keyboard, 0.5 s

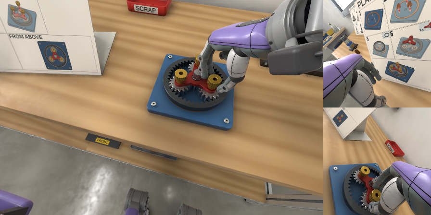R 109 232 201, 1 100 0, -43 1 90, 30, tips 15 24 124, 24 69 125, 6 70 126, -10 40 66. L -476 190 236, 0 100 0, 70 0 -71, 36, tips 15 -21 124, 24 -72 125, 6 -72 125, -10 -40 66. Base. Head 15 60. Camera 303, 0 86 50, 100 0 0

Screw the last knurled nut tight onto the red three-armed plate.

R> q49 L> x1
